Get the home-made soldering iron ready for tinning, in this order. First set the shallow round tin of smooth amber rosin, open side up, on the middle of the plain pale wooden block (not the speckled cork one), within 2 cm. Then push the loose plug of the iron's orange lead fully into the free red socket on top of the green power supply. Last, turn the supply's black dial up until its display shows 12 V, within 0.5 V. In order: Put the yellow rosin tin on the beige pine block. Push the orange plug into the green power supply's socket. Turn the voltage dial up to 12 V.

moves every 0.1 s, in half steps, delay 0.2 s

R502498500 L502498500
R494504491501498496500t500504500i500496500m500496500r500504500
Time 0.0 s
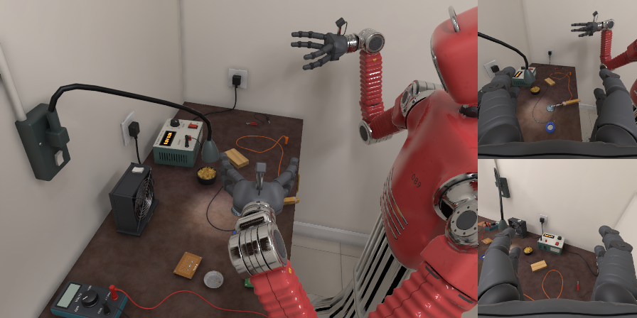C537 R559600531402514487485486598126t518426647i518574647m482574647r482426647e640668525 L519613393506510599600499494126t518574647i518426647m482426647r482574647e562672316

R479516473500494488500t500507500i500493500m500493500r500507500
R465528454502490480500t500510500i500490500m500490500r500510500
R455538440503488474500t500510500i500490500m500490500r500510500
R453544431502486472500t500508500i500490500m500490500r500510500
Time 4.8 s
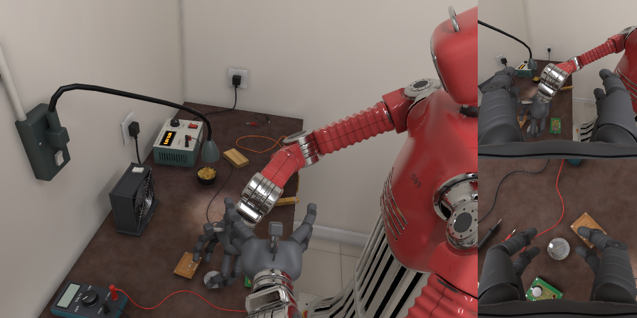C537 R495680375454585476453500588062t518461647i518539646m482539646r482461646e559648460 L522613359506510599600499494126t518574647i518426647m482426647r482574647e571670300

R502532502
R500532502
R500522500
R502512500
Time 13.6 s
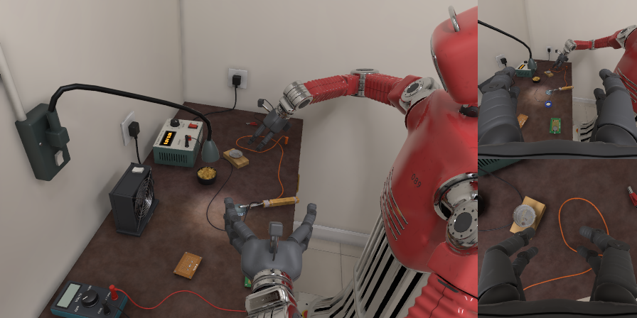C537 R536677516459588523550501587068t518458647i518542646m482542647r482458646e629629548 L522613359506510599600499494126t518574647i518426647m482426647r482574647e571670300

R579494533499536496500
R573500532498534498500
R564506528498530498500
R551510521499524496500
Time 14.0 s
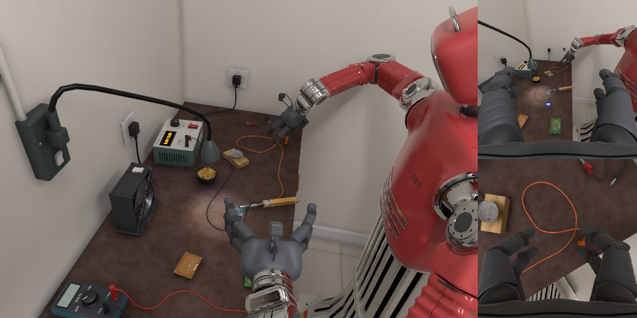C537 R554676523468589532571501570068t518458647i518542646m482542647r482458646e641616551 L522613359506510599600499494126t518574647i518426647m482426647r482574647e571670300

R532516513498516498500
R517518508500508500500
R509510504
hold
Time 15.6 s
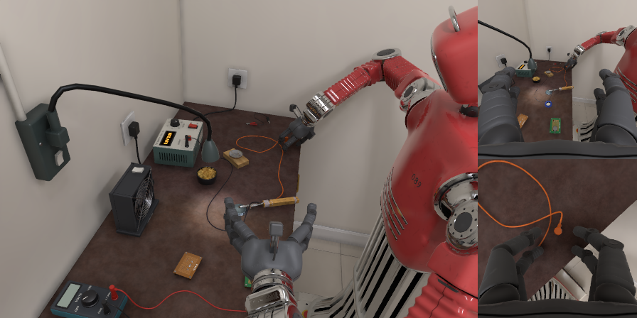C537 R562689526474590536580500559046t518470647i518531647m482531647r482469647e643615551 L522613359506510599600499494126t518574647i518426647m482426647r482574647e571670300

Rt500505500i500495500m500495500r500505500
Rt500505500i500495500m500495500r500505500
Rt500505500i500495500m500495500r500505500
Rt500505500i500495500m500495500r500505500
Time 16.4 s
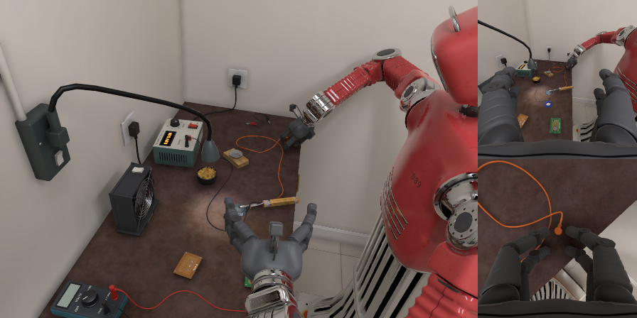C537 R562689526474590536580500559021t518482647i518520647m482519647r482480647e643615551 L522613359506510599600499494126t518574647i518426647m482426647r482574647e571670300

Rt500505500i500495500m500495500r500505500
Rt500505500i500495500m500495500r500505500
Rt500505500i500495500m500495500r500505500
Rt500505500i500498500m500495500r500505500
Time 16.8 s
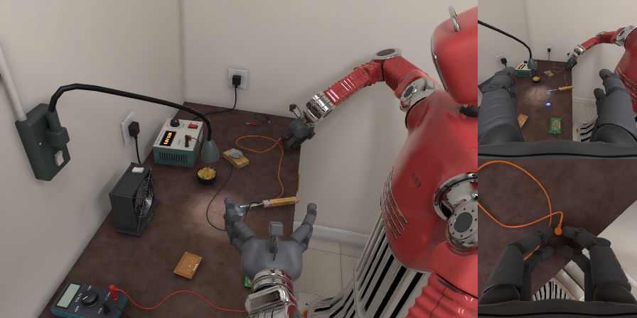C537 R562689526474590536580500559009t518489647i518514647m482513647r482487647e643615551 L522613359506510599600499494126t518574647i518426647m482426647r482574647e571670300

Rt500500499i500500499m500495500r500505500
Rt500499499i500500499m500495500r500505500
Rm500495500r500505500
Rt500505499i500494498m500495498r500504498
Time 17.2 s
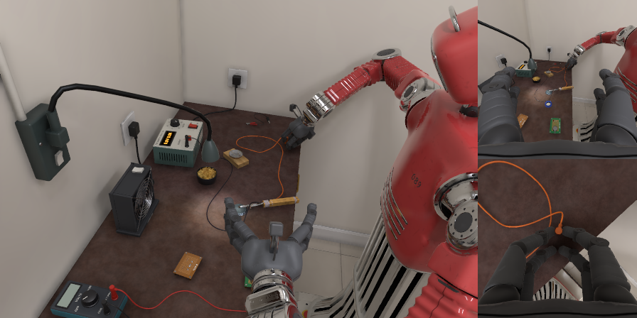C537 R562689526474590536580500559009t518489647i518515647m482508647r482492647e644615550 L522613359506510599600499494126t518574647i518426647m482426647r482574647e571670300

Rt500512496i500484494m500487493r500513493
Rt500518492i500476489m500478487r500522487
Rt500518491i500474487m500477486r500523486
Ri500474486m500477486r500523486
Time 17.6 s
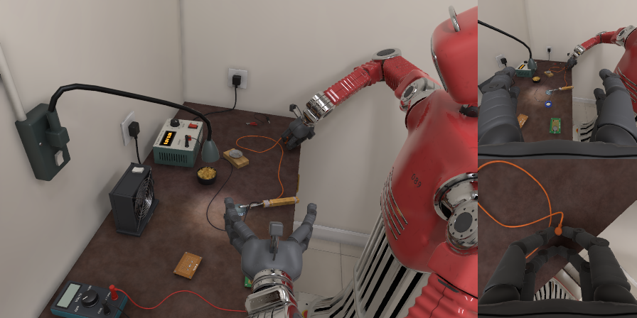C537 R562689526474590536580500559005t518491646i518513646m482505646r482494646e644615550 L522613359506510599600499494126t518574647i518426647m482426647r482574647e571670300

Rt500518491i500474487r500523487
hold
hold
R500484500500498500500
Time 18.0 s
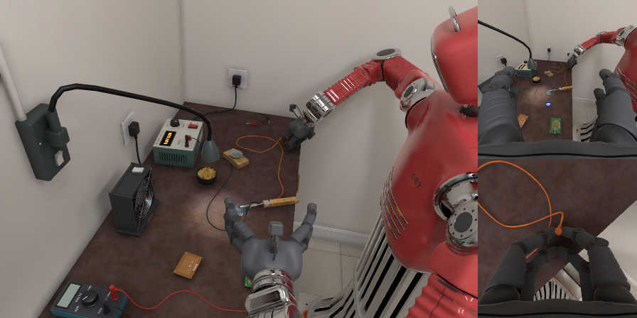C537 R562689526474590536580500559005t518492646i518513646m482505645r482494645e643615551 L522613359506510599600499494126t518574647i518426647m482426647r482574647e571670300

R500468500500496500500
R496448501500494500500
R487430501500490500500
R465420503500484500500
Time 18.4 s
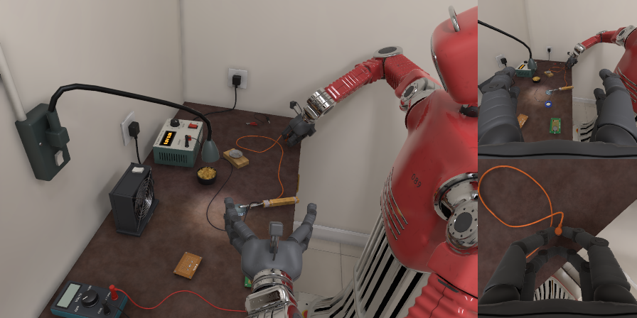C537 R562682527473590535579500562005t518492646i518513646m482505645r482494645e644612551 L522613359506510599600499494126t518574647i518426647m482426647r482574647e571670300

R442422506500478500500
R423432508500474500500
R412442510500470500500
R408454509500470500500
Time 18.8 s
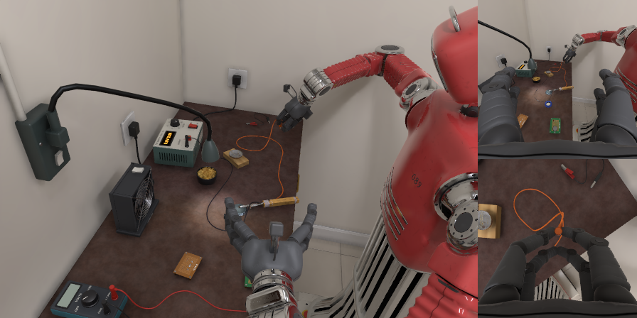C537 R550666528468590530568500573005t518492646i518513646m482505645r482494645e640615551 L522613359506510599600499494126t518574647i518426647m482426647r482574647e571670300

R402460508502468502500
R400466508502468502500
R400468508500468502500
R399470505500468500500
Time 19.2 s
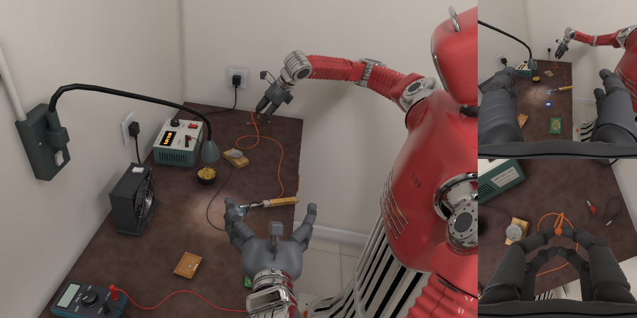C537 R528658530462590522549500587005t518492646i518513646m482505645r482494645e624626548 L522613359506510599600499495126t518574647i518426647m482426647r482574647e571670300

R400472500502468500500
R398474491502466502500
R402480480502466502500
R410488461502466502500
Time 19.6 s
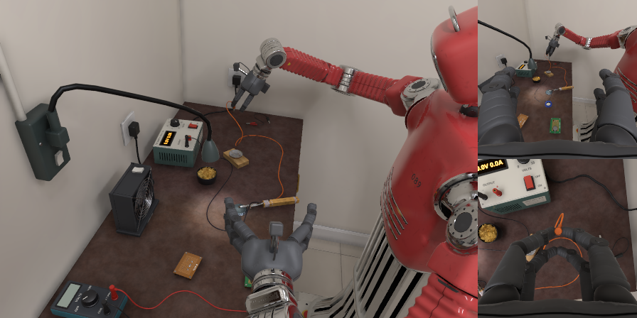C537 R506652529458590511526500597005t518492646i518513646m482505645r482494645e604630542 L522613359506510599600499495126t518574647i518426647m482426647r482574647e571670300

R416496444502468502500
R430506432500470502500
R440514426500472502500
R457524440502480502500
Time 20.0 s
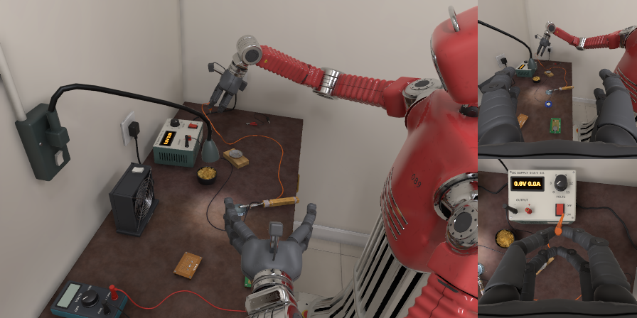C537 R487652518456590500501500600005t518492646i518513646m482505645r482494645e587629532 L522613359506510599600499495126t518574647i518426647m482426647r482574647e571670300

R473532455502488502500
R488530477500494502500
R498524491
R501512496
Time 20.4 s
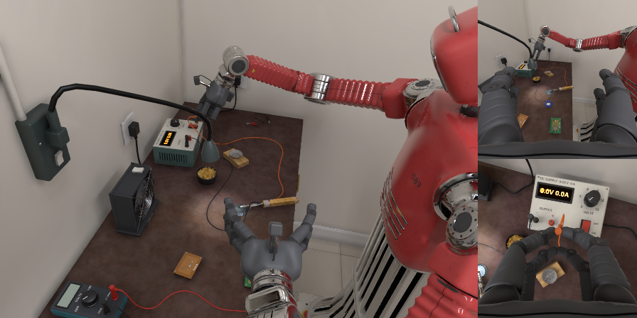C537 R480658508456590496490500600005t518492646i518513646m482505645r482494645e581632527 L522613359506510599600499494126t518574647i518426647m482426647r482574647e571670300

hold
hold
R502498500
hold
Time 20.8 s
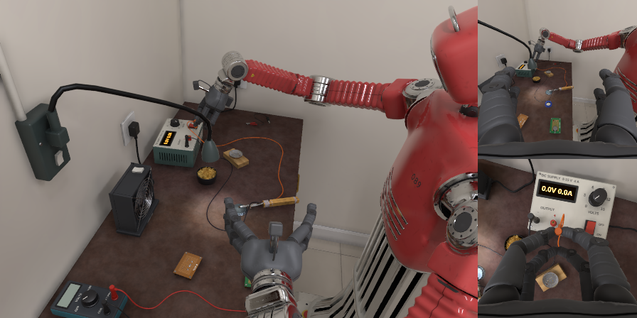C537 R479660507456590496490500600005t518492646i518513646m482505645r482494645e582633527 L522613359506510599600499494126t518574647i518426647m482426647r482574647e571670300

hold
R493502494
R482506488
R479508485
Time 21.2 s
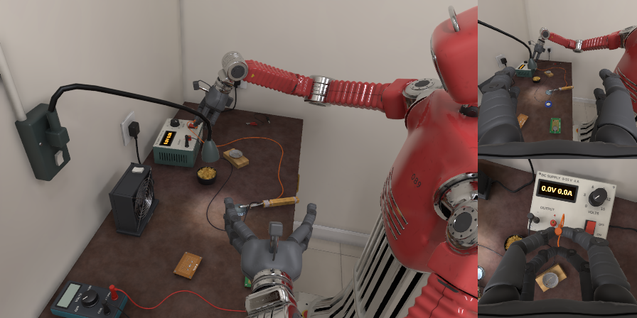C537 R479661507456589496490500600005t518492646i518513646m482505645r482494645e581633526 L522613359506510599600499494126t518574647i518426647m482426647r482574647e571670300

R482506488
R489502492
R495500495
R498502498
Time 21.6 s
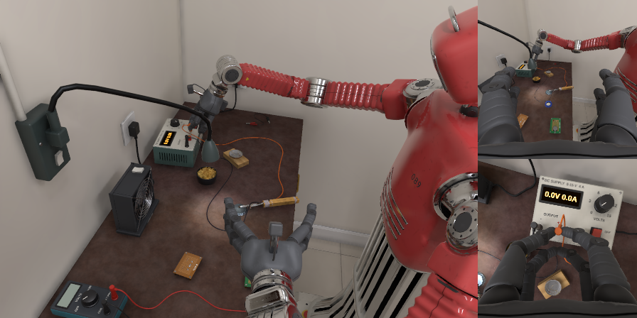C537 R475663505456590496490500600005t518492646i518513646m482505645r482494645e578633523 L522613359506510599600499494126t518574647i518426647m482426647r482574647e571670300

R500502500
R502502500
R502504498
R502504498
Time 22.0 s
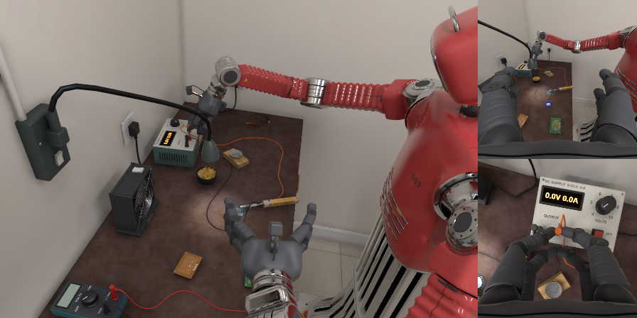C537 R474664504456589496490500600005t518492646i518513646m482505645r482494645e578633523 L522613359506510599600499494126t518574647i518426647m482426647r482574647e571670300

R502502500
R502502500
hold
hold
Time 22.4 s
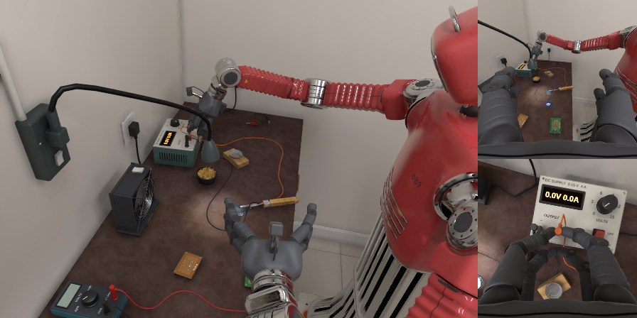C537 R474665504455589496490500600005t518492646i518513646m482505645r482494645e578634523 L522613359506510599600499494126t518574647i518426647m482426647r482574647e571670300

R502498500
R502492500
R500490500
R500490500
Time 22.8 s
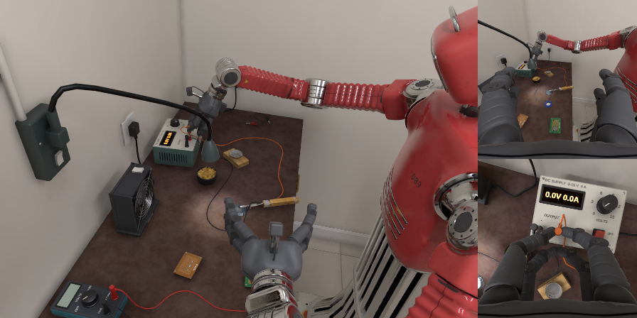C537 R474664504455589496490500600005t518492646i518513646m482505645r482494645e578634523 L522613359506510599600499494126t518574647i518426647m482426647r482574647e571670300

hold
hold
hold
R500500500
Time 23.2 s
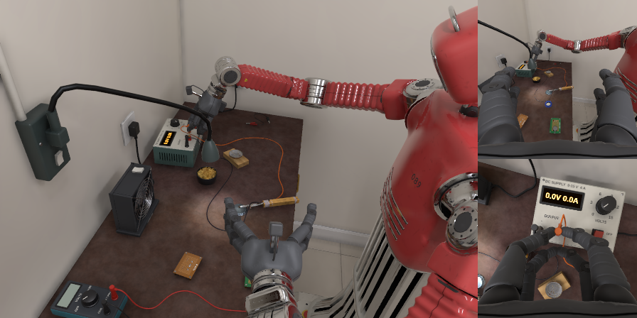C537 R474664504456589496490500600005t518492646i518513646m482505645r482494645e577633523 L522613359506510599600499494126t518574647i518426647m482426647r482574647e571670300

hold
R502502498
R502504498
R502504500
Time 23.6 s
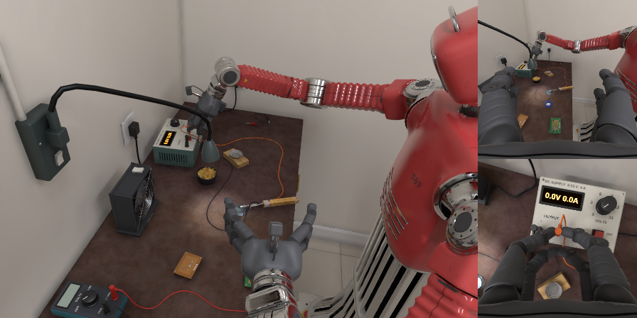C537 R474664504456589496490500600005t518492646i518513646m482505645r482494645e577633523 L522613359506510599600499494126t518574647i518426647m482426647r482574647e571670300

R502502500
hold
R502502500
hold
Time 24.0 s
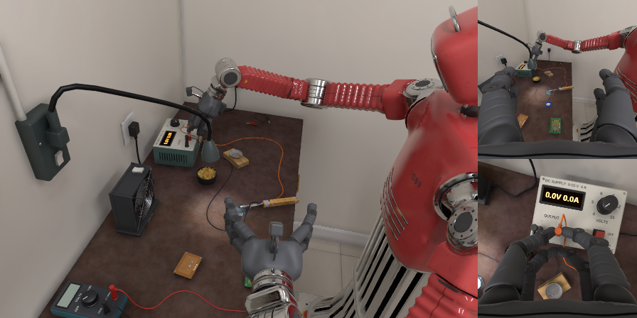C537 R474665504455589496490500600005t519492646i518513646m482505645r482494645e578634523 L522613359506510599600499494126t518574647i518426647m482426647r482574647e571670300

hold
R502498500
R502492500
R502490500
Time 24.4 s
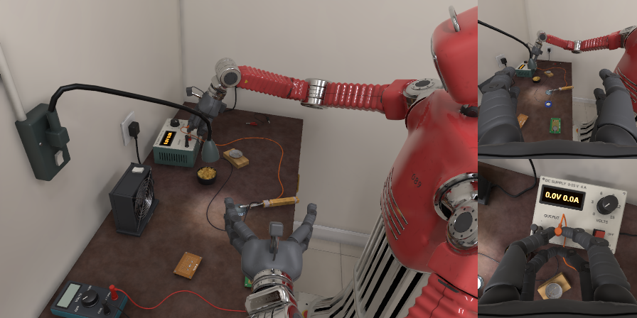C537 R474665504455589496490500600005t519492646i518513646m482505645r482494645e578634523 L522613359506510599600499494126t518574647i518426647m482426647r482574647e571670300

R500490500
hold
R502496500t500518490i500475488
hold
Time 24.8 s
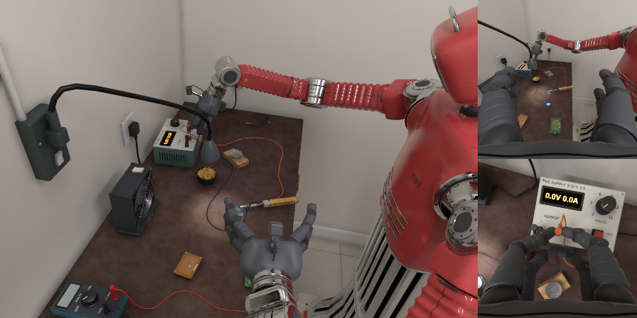C537 R474663504456589496490500600005t518492646i518513646m482505645r482494645e577633523 L522613359506510599600499494126t518574647i518426647m482426647r482574647e571670300

R502500500
R502502500
R502504500
R502502500
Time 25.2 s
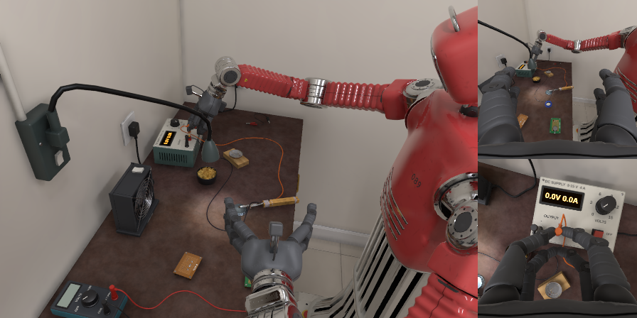C537 R474664504456589496490500600005t518492646i518513646m482505645r482494645e578633523 L522613359506510599600499494126t518574647i518426647m482426647r482574647e571670300

R502502500
hold
R502502500
hold
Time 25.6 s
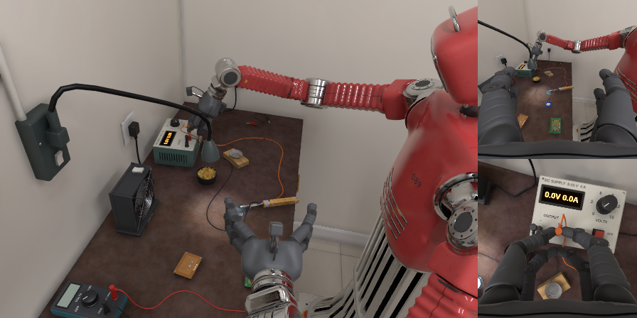C537 R474665504455589496490500600005t519492646i518513646m482505645r482494645e578634523 L522613359506510599600499494126t518574647i518426647m482426647r482574647e571670300

hold
R502498500
R502492500
R500490500
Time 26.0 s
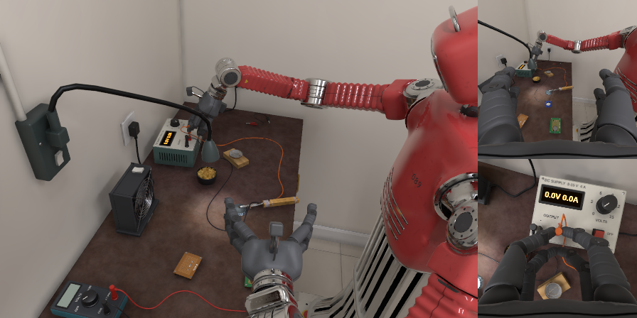C537 R474665504455589496490500600005t519492646i518513646m482505645r482494645e578634523 L522613359506510599600499494126t518574647i518426647m482426647r482574647e571670300

R500490500
R500494498
hold
hold
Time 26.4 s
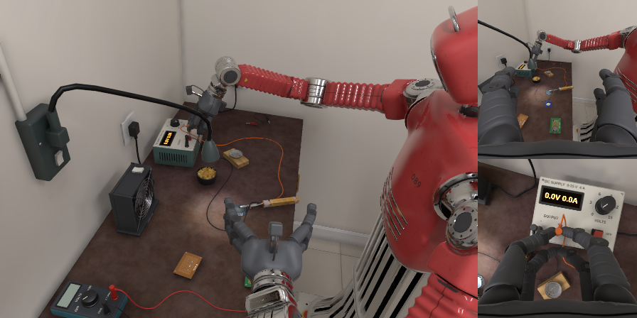C537 R474663504456589496490500600005t519492646i518513646m482505645r482494645e577633523 L522613359506510599600499494126t518574647i518426647m482426647r482574647e571670300

R502498498
R502502498
R502504500
R502502500
